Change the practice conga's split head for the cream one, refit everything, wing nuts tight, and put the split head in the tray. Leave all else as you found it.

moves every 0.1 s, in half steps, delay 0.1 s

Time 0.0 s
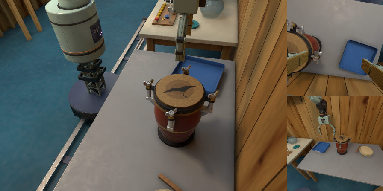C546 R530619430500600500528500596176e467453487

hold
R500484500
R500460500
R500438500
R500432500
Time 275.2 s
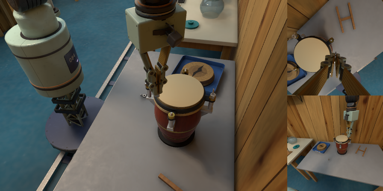C546 R503611362499600501414499450003e440447418

R514528491498476497500
R505512497
hold
hold
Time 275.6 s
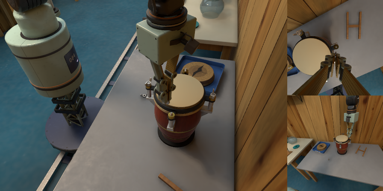C546 R506615361500600500422500437003e442449416

hold
hold
R511506484
R522512472
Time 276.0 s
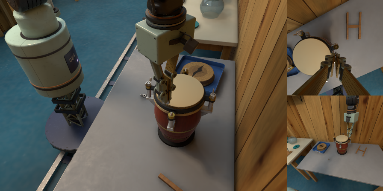C546 R507615360500600500422500437003e443449416

R525514468
R520514475
R512516485
R504522495
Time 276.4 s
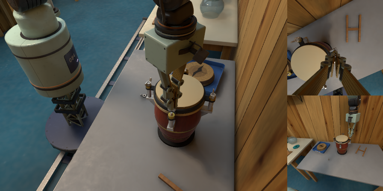C546 R511619354499600501422500438003e446454411

R498526501
R499524503
R501514502
hold
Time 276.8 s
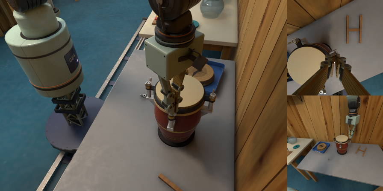C546 R511623355500600500422500438003e448456411

R500504500
hold
R500504500500506500500
R500504500500534500500
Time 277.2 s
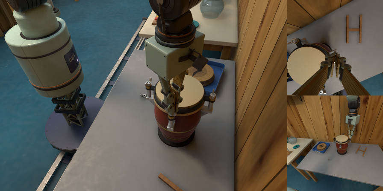C546 R511623355500600500421500439003e448456411

R500504500500566500500
R500504500500584500500
R500504500500588500500
R500504500500588500500
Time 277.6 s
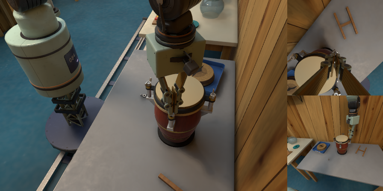C546 R511623355500600500401500487003e448456411

R500504500500588500500
R500504500500588500500
R500504500500586500500
R500504500500586500500
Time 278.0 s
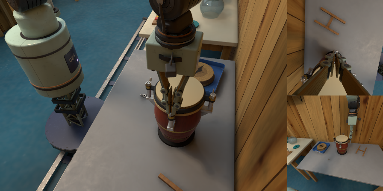C546 R511623355500600500412500547003e448456411

R500504500500588500500
R500504500500588500500
R500504500500588500500
R500504500500588500500
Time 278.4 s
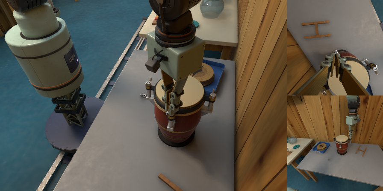C546 R511623355500600500456500590003e448456411

R500504500500588500500
R498504501500588500500
R498502501500586500500
R498502501500576500510
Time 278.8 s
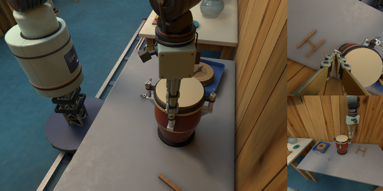C546 R511623355500600499517501599003e448456411

R498502501500546500505
hold
R500500500
hold
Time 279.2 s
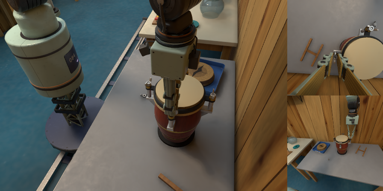C546 R511623355500600499536501593011e448456411

hold
R507500496
R524498489
R544498484
R554498480
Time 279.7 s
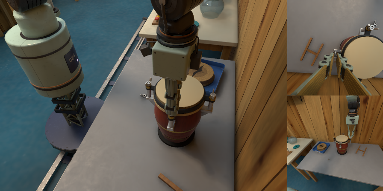C546 R514623353500600499536501593011e450458410

R542500476
R507502462
R471500462
R437500486501502497500
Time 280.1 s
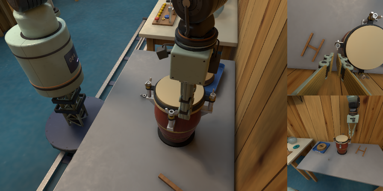C546 R520623347499600500536501593011e452462406

R424500515501502497489
R434498527499500498500
R456498528
R474500530
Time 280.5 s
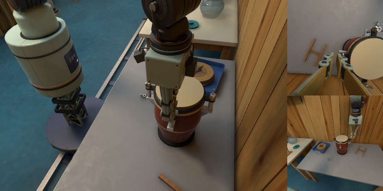C546 R506623349501600500537500593002e444455408

R483500532
R494502535
R502500537
R511500536
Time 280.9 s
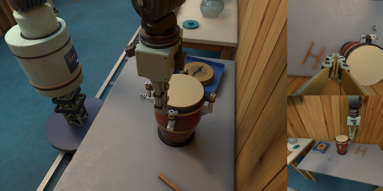C546 R503623356501600499537500593000e443452412

R521500529
R532500520
R538500511
R540500503
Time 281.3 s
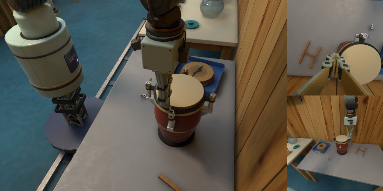C546 R509623362500600499536501593000e447453415

R539500494
R540500484
R535502478
R527502471
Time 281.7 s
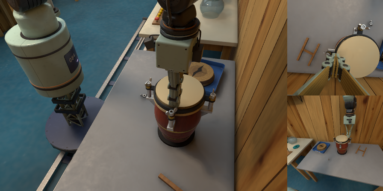C546 R516623360499600500536500593000e451457413

R519502467
R507502462
R496502464
R487500465
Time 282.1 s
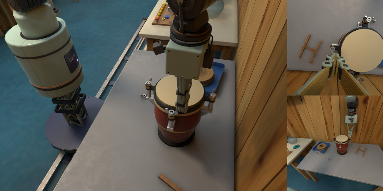C546 R519623353499600500536500593000e452460409

R477500472
R470500479
R465500489
R461500499
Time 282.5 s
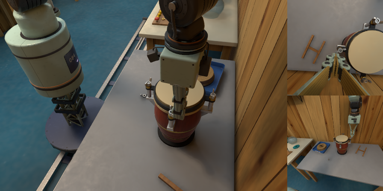C546 R514623348500600500536500593000e449459407

R464500504
R477500505
hold
hold
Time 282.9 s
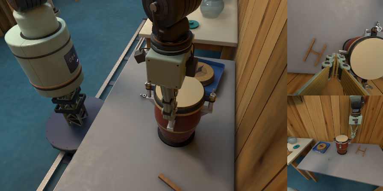C546 R509623348501600500536500593000e446457407

hold
R486500509
R473500517
R469500526
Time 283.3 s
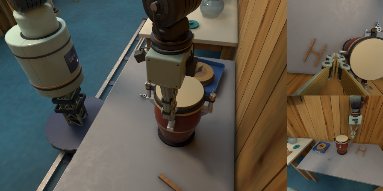C546 R507623349500600500536500593000e445455408

R480500532
R490502537
R499500539
R510500534
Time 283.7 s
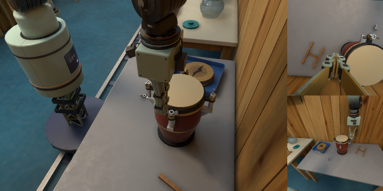C546 R503623356501600499537501593000e443452412

R521500529
R530500521501500502500
R536500515
R538500504
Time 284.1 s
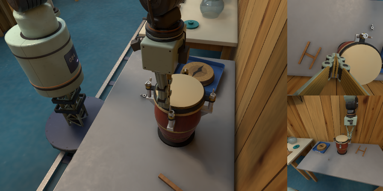C546 R509623362499600499537501593000e447453415

R540500496
R541500486
R537502479
R527502471
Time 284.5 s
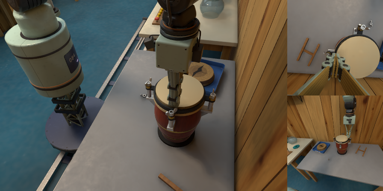C546 R516623360499600500536501593000e451457413

R519500467
R508500464
R501502464
R490500466
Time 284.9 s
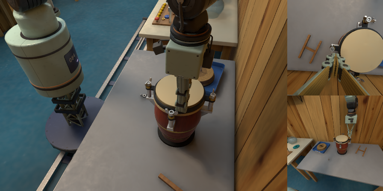C546 R519623353499600500536500593000e453460410

R481500470
R469500477
R464500485
R460500497
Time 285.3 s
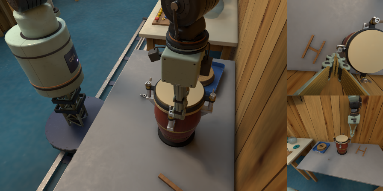C546 R514623348500600500536500593000e449459407

R460500504
R459500514
R465500520
R473500529
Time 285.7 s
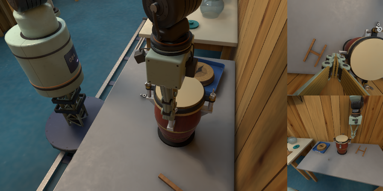C546 R506623350500600499537500593000e445455408

R481500533
R490500537
R499500536
R510500534
